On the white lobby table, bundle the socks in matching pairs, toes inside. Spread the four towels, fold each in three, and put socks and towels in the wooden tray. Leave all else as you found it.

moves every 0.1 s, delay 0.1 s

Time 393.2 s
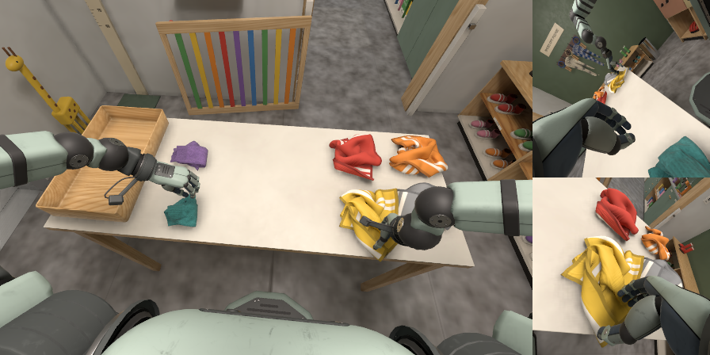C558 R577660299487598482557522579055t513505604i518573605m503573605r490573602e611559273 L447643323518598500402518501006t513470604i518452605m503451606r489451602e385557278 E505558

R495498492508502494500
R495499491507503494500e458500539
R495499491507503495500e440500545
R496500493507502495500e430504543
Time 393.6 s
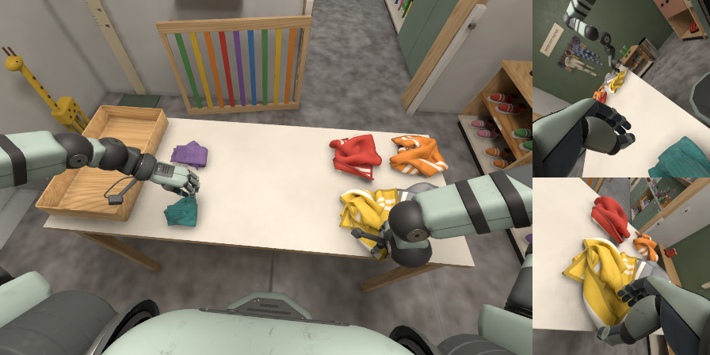C558 R575659296495600493561509579055t513505604i518573605m503573605r490573602e599559287 L447642323517598500402517501006t513470604i518452605m503451606r489451602e385557278 E505558

R497505496505501497500e448510528
R498510498e473510513
R501513498e488510506
R502514498e493511504
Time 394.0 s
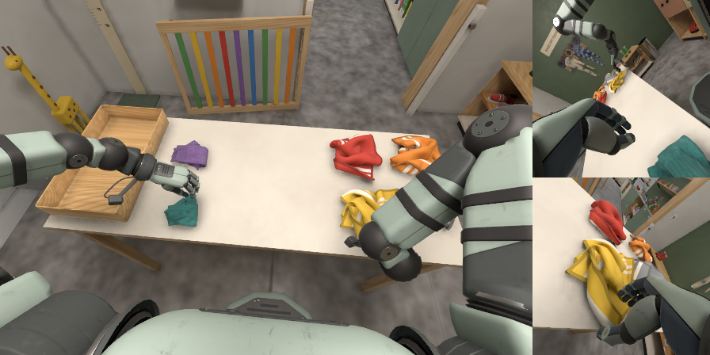C559 R574661295500600500562500578055t513505604i518573605m503573605r490573602e578562299 L448643323518598500402518501006t513470604i518452605m503451606r489451602e385557277 E505558

R501514499e494509503
R500513499e494510503
R499509499
R500507499
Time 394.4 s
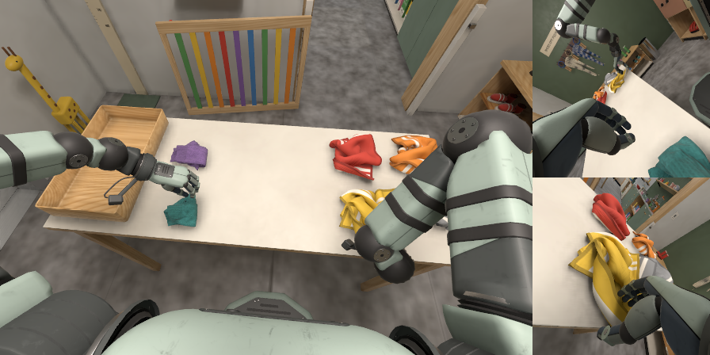C558 R574667295500600500562500578055t513505604i518573605m503573605r490573602e574566301 L447642323518598500402518501006t513470604i518452605m503451606r489451602e385557278 E505558

R501506498
R501505498
hold
R500502498
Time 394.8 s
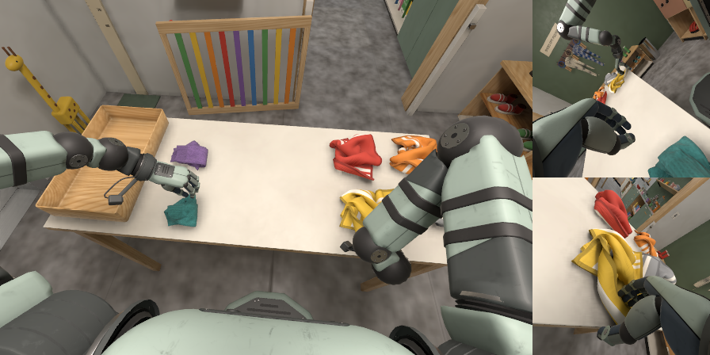C558 R574670295500600500562500578055t513505604i518573605m504573605r490573602e574569301 L447643323518598500402518501006t513470604i518452605m503451606r489451602e385557278 E505558

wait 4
Rm500501500
hold
hold
hold
Rm500501501
hold
hold
Rt500502500i500498500m500498500r500498500
Rt500505500i500495500m500495500r500495500
Rt500505500r500495500
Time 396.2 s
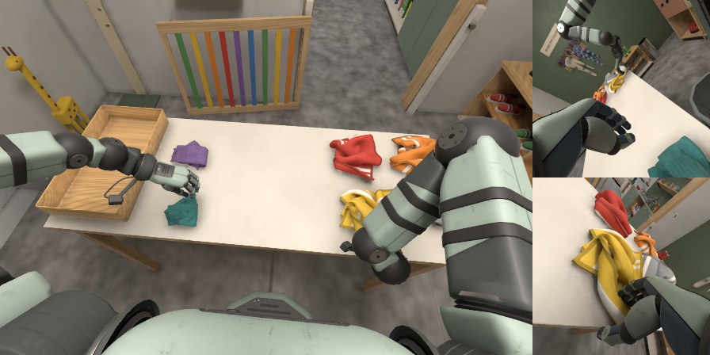C558 R574670295501600500562499578053t513506604i518572605m503572605r490572602e574569301 L448643323518598500402518501006t513470604i518452605m503451606r489451602e385557278 E505558

Rt500505500i500495500m500495500r500495500
Rt500505500i500495500m500495500r500495500
Ri500495500m500495500r500495500
Rt500504500i500495500m500495500r500495500
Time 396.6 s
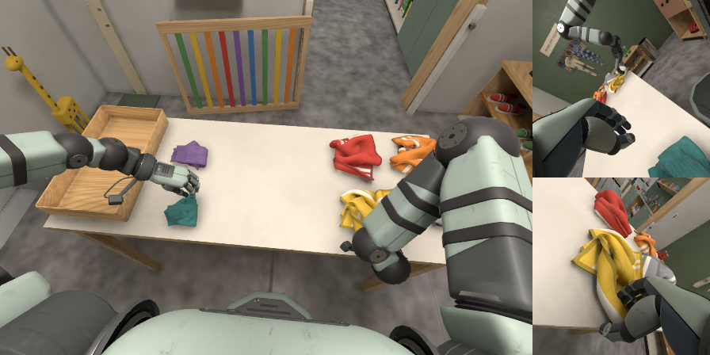C558 R574670295501600500562499578044t513511605i518568605m504568605r490567602e574569301 L447643323518598500402518501006t513470604i518452605m503451606r489451602e385557278 E505558

Rt500504500i500495500m500496500r500495500
Rt500504500i500495500m500496500r500495500
Rt500504500m500496500r500495500
Rt500504500i500496500m500496500r500495500
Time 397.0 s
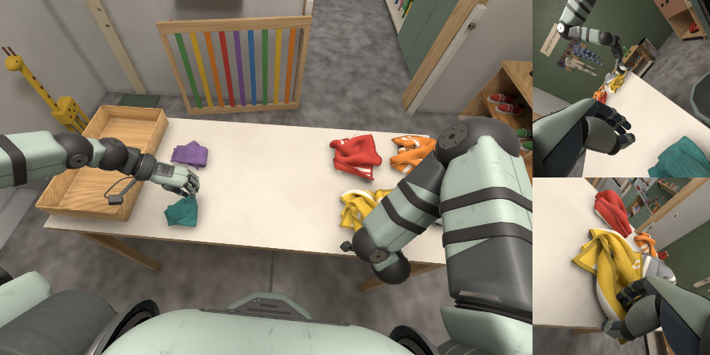C558 R574670295501600500562499578033t513516605i518563605m504562605r490560602e574569301 L447643323518598500402518501006t513470604i518452605m503451606r489451602e385557278 E505558

Rt500504500i500496500m500496500r500495500
Rt500504500i500496500m500496501r500495500
Rt500504500i500496500m500496501r500495500
Rt499505500i500496500m500496500r500495500
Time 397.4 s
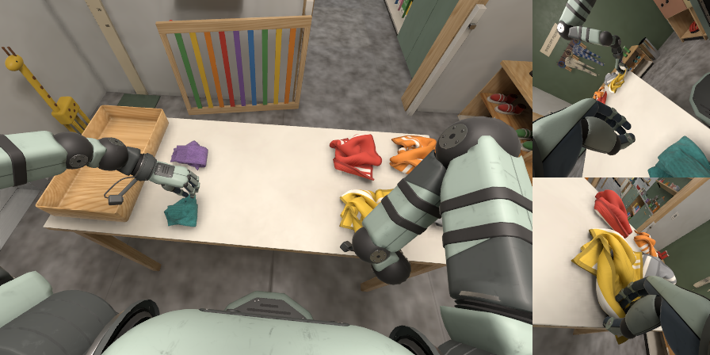C558 R574670295500600500562499578026t513520605i518560605m504558605r490555602e574569301 L447643323518598500402518501006t513470604i518452605m503451606r489451602e385557278 E505558

Rt499505500i500496500m500495500r500495500
Rt500505500i500496500m500495500r500495500
Rt500505500i500496500m500496500r500495500
Rt500505500i500496500m500496500r500495500
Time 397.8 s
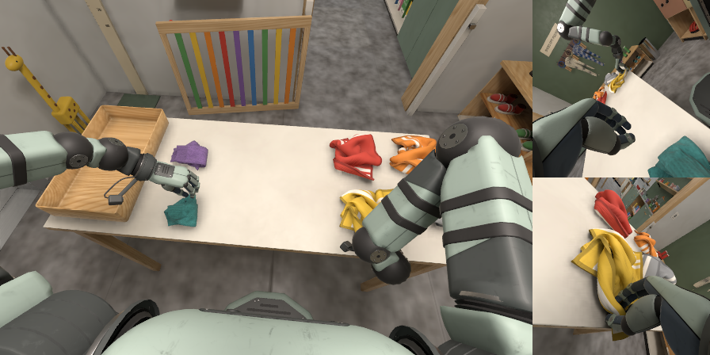C558 R574670295500600500562500578016t513525605i518555605m504553605r490549602e574569301 L447643323518598500402518501006t513470604i518452605m503451606r489451602e385557278 E505558

Rt500505500i500496500m500496500r500495500
Rt500506499i500496500m500496500r500495500
Rt500506499i500496500m500495500r500494500
Rt500507499i500495500m500495500r500494500
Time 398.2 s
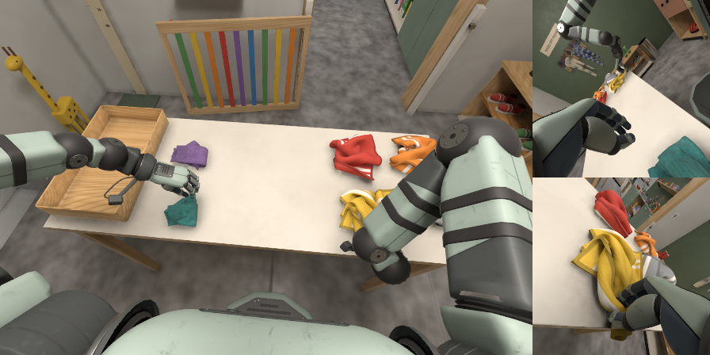C558 R574670295500600500562500578008t513529605i517552605m503549605r490544603e574569301 L447643323518598500402518501006t513470604i518452605m503451606r489451602e385557278 E505558

Rt500502500i500495500m500495500
Ri500494500m500499500
Rt500502499i500493499m500500499
Ri500493499
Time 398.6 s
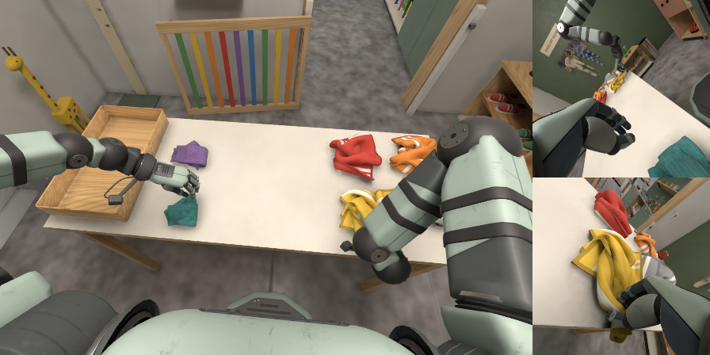C558 R574669295500600500562499578007t513528606i518549606m503547606r489539603e575569301 L448643323518598500402518501006t513470604i518452605m503451606r489451602e385557278 E505558

Rt501517495i500492497m500495498r500501499
Rt502528489i499487494m500491497
Rt504535483i498483491m501489496
hold
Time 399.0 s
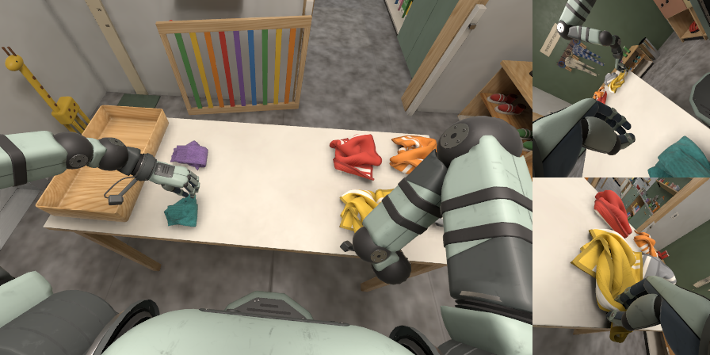C558 R574670295500600500562500578004t513530605i518546606m503547605r489540602e575569301 L447643323518598500402518501006t513470604i518452605m503451606r489451602e385557278 E505558

Rm501490495
hold
Ri496483492
hold
hold
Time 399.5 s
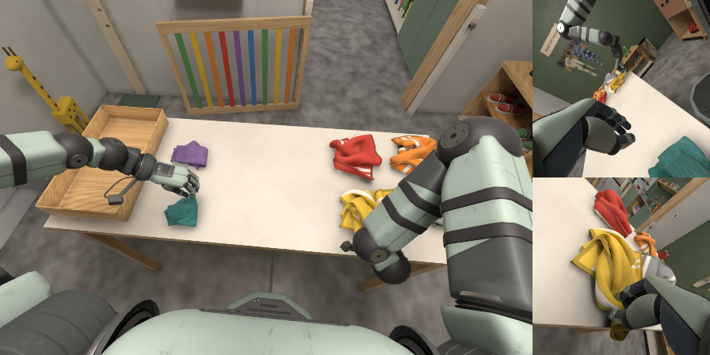C558 R574670295500600500562500578003t514531605i518547606m504547606r489540602e575569301 L448643323518598500402518501006t513470604i518452605m503451606r489451602e385557278 E505558

hold
R501496501499499501500 Lt500503500i500497500m500497500r500497500
R502490504498497501500 Lt500506500i500494500m500494500r500494500
R501486506497495502500 Lt500509500i500491500m500491500r500492500
